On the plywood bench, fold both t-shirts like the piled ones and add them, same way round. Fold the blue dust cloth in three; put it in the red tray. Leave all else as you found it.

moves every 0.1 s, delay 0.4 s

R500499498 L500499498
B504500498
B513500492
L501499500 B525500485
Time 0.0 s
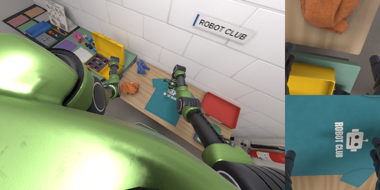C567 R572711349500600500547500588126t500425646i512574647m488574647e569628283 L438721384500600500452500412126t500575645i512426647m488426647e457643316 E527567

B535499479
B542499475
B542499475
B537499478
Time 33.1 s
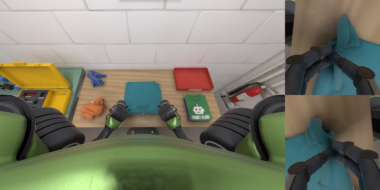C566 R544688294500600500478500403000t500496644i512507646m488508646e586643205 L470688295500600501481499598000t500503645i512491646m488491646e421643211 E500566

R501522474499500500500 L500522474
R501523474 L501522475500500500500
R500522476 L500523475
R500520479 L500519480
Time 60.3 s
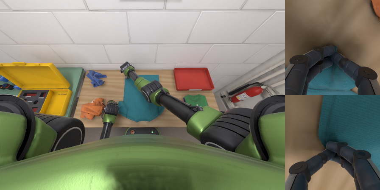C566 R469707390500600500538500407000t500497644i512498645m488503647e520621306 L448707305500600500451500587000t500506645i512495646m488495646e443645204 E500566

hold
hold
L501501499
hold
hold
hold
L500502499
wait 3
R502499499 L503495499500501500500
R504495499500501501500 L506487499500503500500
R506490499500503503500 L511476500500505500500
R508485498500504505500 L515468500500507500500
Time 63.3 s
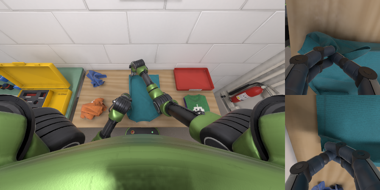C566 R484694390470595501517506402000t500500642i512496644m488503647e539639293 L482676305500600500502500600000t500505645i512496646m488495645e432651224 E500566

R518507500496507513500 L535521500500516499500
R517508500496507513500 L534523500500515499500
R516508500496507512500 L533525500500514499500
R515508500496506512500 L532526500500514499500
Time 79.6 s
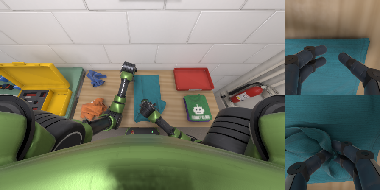C566 R511703304497600500509500400000t500493646i512505647m488503648e578653229 L486683371500600500506500600019t500519646i512482646m488482646e459651274 E500566

hold
hold
hold
hold
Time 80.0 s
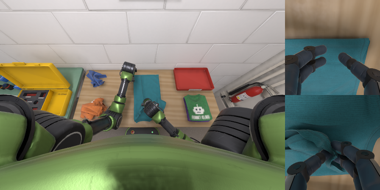C566 R513698304489599500509501400000t500493646i512505647m488503648e580651224 L486683371500600500506500600019t500519646i512482646m488482646e459651274 E500566

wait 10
R501499498502500503500
R504499497504501506500
R507500495507502510500
R508500494510503513500
R509500492511504515500
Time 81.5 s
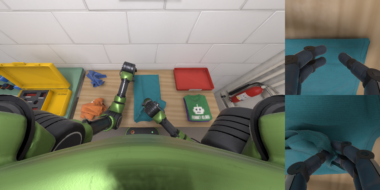C566 R514698304489599501509502400000t500493646i512505647m488503648e580651224 L486683371500600500506500600019t500519646i512482646m488482646e459651274 E500566

R510501492512504515500
R510501492511504516500
R510501492511504516500
R510502492511505516500
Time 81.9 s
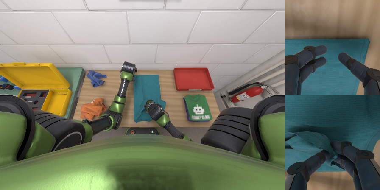C566 R515698303478597509506510401000t500493646i512505647m488503648e585648218 L486683371500600500506500600019t500519646i512482646m488482646e459651274 E500566

R510505492511505516500
R510508492511505516500
R509509492510504516500
R507509492508503514500
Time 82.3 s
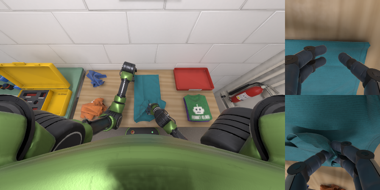C566 R518699301463590522498523403000t500493646i512505647m488503647e592642207 L486683371500600500506500600019t500519646i512482646m488482646e459651274 E500566

R505509492505502511500
R502506494503501507500
hold
hold
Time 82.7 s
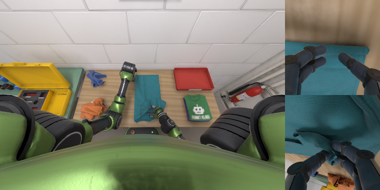C566 R521701299448577537486535407000t500493646i512505647m488503647e595634196 L486683371500600500506500600019t500519646i512482646m488482646e459651275 E500566

hold
hold
hold
hold
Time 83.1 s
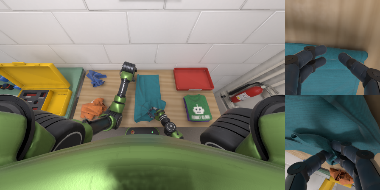C566 R522703298444573539484536408000t500493646i512505647m488503647e594633194 L486683371500600500506500600019t500519646i512482646m488482646e459651275 E500566

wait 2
Rt500528482i500477487m500477486
Rt500512492i500492494m500492494
Rt500493498i500509498m500511498
Rt500486500i500515500m500516499
Rt500484502i500516501m500519501
Rt500489501i500511501m500512501
Rt500497500i500504500m500505500
Rm500500501
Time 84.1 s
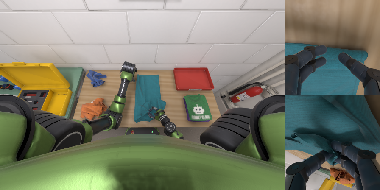C566 R522703298444573539483536408000t500492644i512506646m488504646e594633194 L486683371500600500506500600019t500519646i512482646m488482646e459651275 E500566

Rt500501500i500499500m500499500
hold
hold
hold
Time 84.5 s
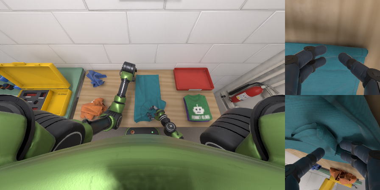C566 R522703298444573539483536408025t500478645i512521646m488521647e594633194 L486683371500600500506500600019t500519646i512482646m488482646e459651275 E500566

R502496500498501498500
R503492501495501495500
R504488501492501493500
R505486501489500491500
R507485501488500490500
R509483501486500488500
R513483502486501486500
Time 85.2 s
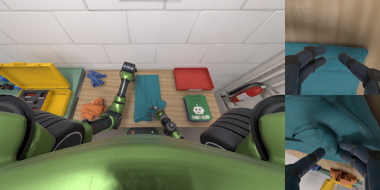C566 R523702298445575538483535408024t500479645i512520646m488520646e593633194 L486683371500600500506500600019t500519646i512482646m488482646e459651275 E500566

R518483505486502485500
R523483508487503485500
R529484512487504485500
R534484515488505484500
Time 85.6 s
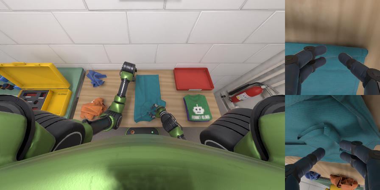C566 R525697299454584529485524404024t500479645i512520646m488520646e589635193 L486683371500600500506500600019t500519646i512482646m488482646e459651275 E500566

R538485517488507484500
R541486519490507483500
R544488521491508483500
R543490521493508484500
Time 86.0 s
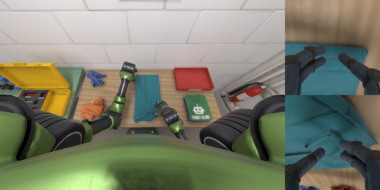C566 R534692302471595514484510402024t500479645i512520646m488520646e578641197 L486683371500600500506500600019t500519646i512482646m488482646e459651275 E500566

R536492518495507487500
R526495512497505491500
R515497506
R507498502499501497500
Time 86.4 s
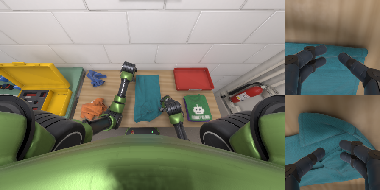C566 R547688307487599505479502402024t500479645i512520646m488520646e571646204 L486683371500600500506500600019t500519646i512482646m488482646e459651274 E500566

R502499500
hold
hold
hold
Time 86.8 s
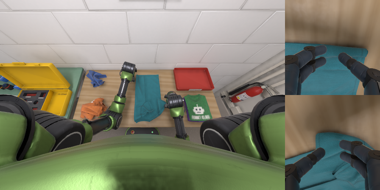C566 R557686311499600500473500404024t500479645i512520646m488520646e566649211 L486683371500600500506500600019t500519646i512482646m488482646e459651274 E500566

L504500502501499500500t500503500i500498500m500497500
L510501504t500511500i500489500m500489500
L517502508500499500500t500515500i500485500m500485500
L522504510500499500500i500488500m500488500
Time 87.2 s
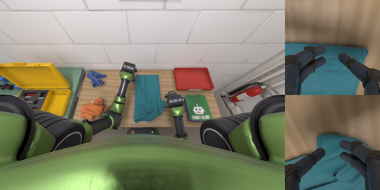C566 R558686312500600500472500404024t500479645i512520646m488520646e565650212 L486683371500600500506500600019t500519646i512482646m488482646e459651274 E500566

L523506512500498500500
L524509512
L523511512500498500500
L522513512
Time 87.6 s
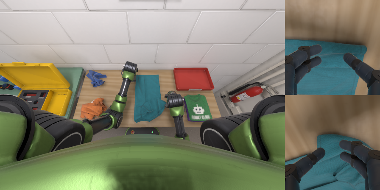C566 R558686312500600500472500404024t500479645i512520646m488520646e566650212 L490684373500600500505500600042t500530646i512471646m488471647e460651276 E500566

L520516511
L518518512501499499500
L514521511
L511523510
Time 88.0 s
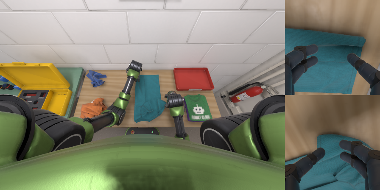C566 R557686312500600500472500404024t500479645i512520646m488520646e565650212 L497687377500600500502500600050t500534646i512467646m488467647e464649280 E500566

L508526508
L505526506
L497522504
L488517502500499500500
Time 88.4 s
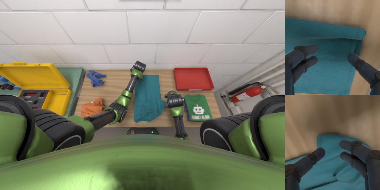C566 R557686312500600500472500404024t500479645i512520646m488520646e565650212 L503693381500600500501500600050t500534646i512467646m488467647e467646284 E500566

L479511500500498500500
L474506500
L471502499500498500500
L470501499500498500500
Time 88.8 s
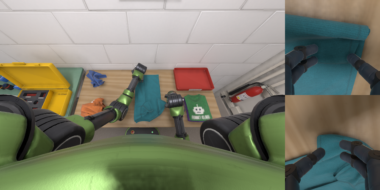C566 R557686312500600500472500404024t500479645i512520646m488520646e565650212 L504702383500600500501500600050t500534646i512467646m488467647e468645286 E500566

L470501499500498500500
L470500499500498500500
L471496499501498500500
L473492499500498500500
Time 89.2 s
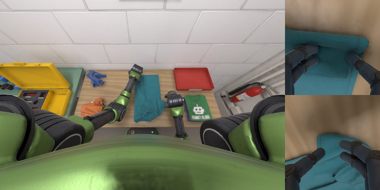C566 R557686312500600500472500404024t500479645i512520646m488520646e565650212 L496704383500600500499500600050t500534646i512467646m488467647e465646285 E500566

L479485499500498500500
L486479499500498500500
L492478499
L495481499
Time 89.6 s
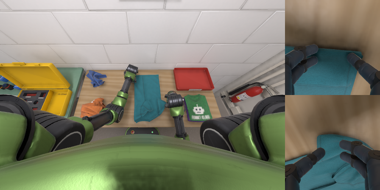C566 R557686312500600500472500404024t500479645i512520646m488520646e565650212 L487704383500600500497500600050t500534646i512467646m488467647e462648283 E500566

hold
L499494499
hold
hold
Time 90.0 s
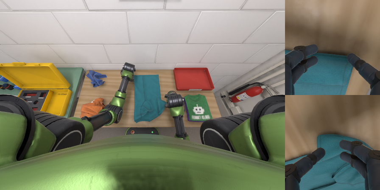C566 R558686312500600500472500404024t500479645i512520646m488520646e566650212 L482698383501600500495500600050t500534646i512467646m488467647e460648282 E500566

hold
R500500499t500501500i500499500m500499500 L509496500500503500500t500491500i500508500m500508500
R501501499t500508497i500494498m500494498 L519493501500506501500t500488500i500512500m500512500
R502502499t500502500i500498500m500498500 L533490502500511501500t500488500i500512500m500512500
R502503500t500509497i500493498m500493498 L542489503500513500500t500496499i500502500m500503500
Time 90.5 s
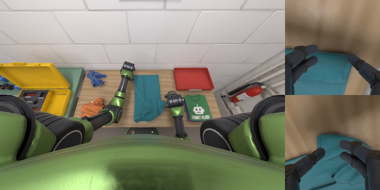C566 R557686312500600500472500404024t500479645i512520646m488520646e566650212 L482696383500600500495500600050t500534646i512467646m488467647e460648282 E500566

R502504500t500499500i500500501m500500501 L549489503500515500500t500486495i500510497m500510497
R502505500t500497502i500502501m500502501 L551490504500515500500t500497500i500502500m500502500
R501505500 L552493504500514500500t500488496i500510497m500510497
R501505500 L552496505500513500500t500504502i500500501m500500501
